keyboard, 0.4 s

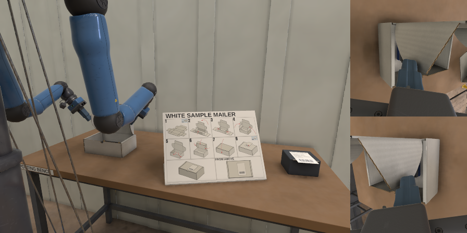R -233 268 1065, -48 79 38, 83 55 -11, 0. L -500 268 1150, 61 79 3, 74 -55 -39, 0. Base. Camera 1296, 0 22 98, 100 1 0

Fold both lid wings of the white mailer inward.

R> a17 w5 L> d17 s5
